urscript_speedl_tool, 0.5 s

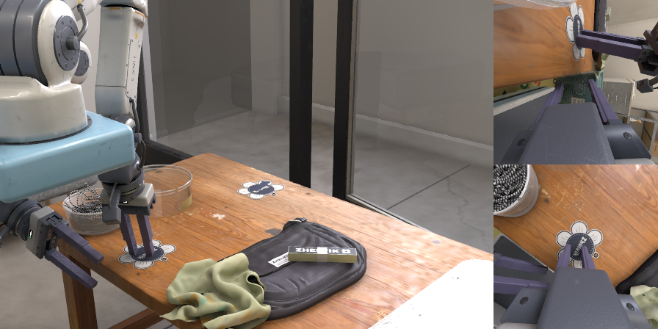R -200 553 1015, 6 96 28, 98 0 -20, 20. L -276 565 965, 80 38 -48, 32 -93 -19, 50. Camera 1018, -1 36 93, 100 2 0

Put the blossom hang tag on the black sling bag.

speedl(in_tool([0.015, 0.007, -0.006, 0.00, 0.00, 0.01]), a=5) # right
rq_move(191) # right
speedl(in_tool([0.000, 0.000, 0.000, 0.00, 0.00, 0.00]), a=5) # left
rq_move(96) # left
